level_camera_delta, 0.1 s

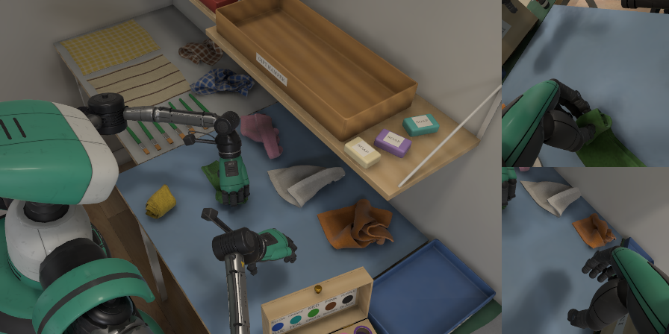R 45 963 572, 1 100 0, 75 -1 66, 60, tips 15 9 124, 21 84 125, 4 84 125, -13 85 121, -27 87 109. L -55 1057 833, -2 99 16, -17 -17 97, 8, tips 15 -37 123, 21 -60 125, 4 -61 125, -13 -57 122, -28 -59 109. Base. Camera 1092, 1 75 67, 100 -1 0

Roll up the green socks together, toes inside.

R500500500500500500499i500500500m500500500 L500498502485496497496t500499500i500502499m500500500r500500500l500500500 B500500500
